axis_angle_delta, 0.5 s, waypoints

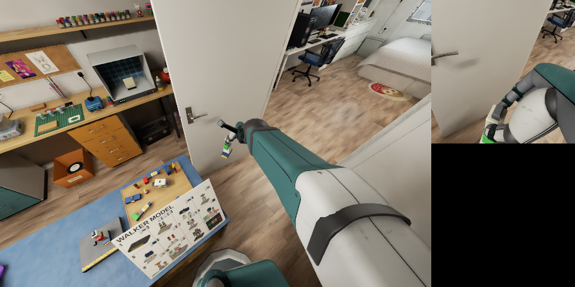R 99 619 1217, -39 23 -89, 65 76 -9, 12, tips 15 27 124, 15 65 125, 6 44 67. Base. Head 77 52. Camera -43 247 1688, 14 60 -79, 98 -22 0

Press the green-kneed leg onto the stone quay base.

position: -0.1 0.0 0.1; rotation: 0.15 -0.72 -0.67 0.1; gripper: 0.0; thumb: 0.0 0.5 -0.1; index: 0.1 -0.6 -0.1; middle: 0.0 0.0 0.0
base: 0.0 0.0 16.8
head: 0.0 0.1
